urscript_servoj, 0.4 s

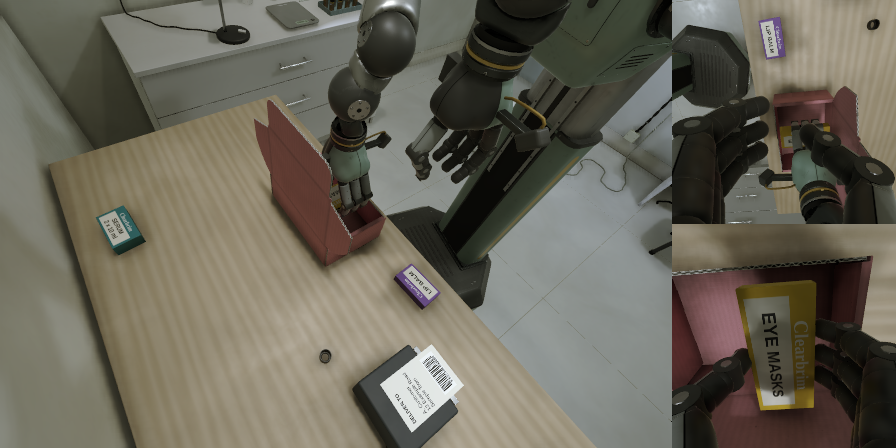R joints 100 -14 -123 63 -62 24 64, 557 94 114, -1 -1 -100, -27 96 0, 50, tips 0 -35 145, 23 32 147, 0 32 147, -23 32 147. L joints 127 43 -114 114 -81 25 -18, 481 230 313, 0 -1 -100, 100 10 0, 26, tips 0 22 144, 23 -21 146, 0 -21 146, -23 -21 147. Torso joints 772. Base. Camera 752 474 625, -26 -50 -82, -94 34 10
servoj([1.7442, -0.2359, -2.1415, 1.1003, -1.0893, 0.4236, 1.1209]) # right
rq_move(155) # right
set_thumb([0.000, -0.035, 0.145]) # right
set_index([0.023, 0.032, 0.147]) # right
set_middle([0.000, 0.032, 0.147]) # right
set_ring([-0.023, 0.032, 0.147]) # right
servoj([2.2233, 0.7584, -1.9914, 1.9917, -1.4208, 0.4365, -0.3058]) # left
rq_move(203) # left
set_thumb([0.000, 0.022, 0.144]) # left
set_index([0.023, -0.021, 0.146]) # left
set_middle([0.000, -0.021, 0.146]) # left
set_ring([-0.023, -0.021, 0.147]) # left
set_torso([0.772])
set_base([0.000, 0.000, 0.0000])

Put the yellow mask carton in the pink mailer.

servoj([1.6221, -0.2492, -2.1362, 1.0145, -1.0941, 0.3346, 1.0710]) # right
rq_move(184) # right
set_thumb([0.000, -0.023, 0.142]) # right
set_index([0.023, 0.025, 0.146]) # right
set_middle([0.000, 0.024, 0.146]) # right
set_ring([-0.023, 0.024, 0.146]) # right
servoj([2.2200, 0.7586, -1.9926, 1.9928, -1.4180, 0.4327, -0.3044]) # left
rq_move(202) # left
set_thumb([0.000, 0.023, 0.145]) # left
set_index([0.023, -0.021, 0.147]) # left
set_middle([0.000, -0.021, 0.147]) # left
set_torso([0.774])
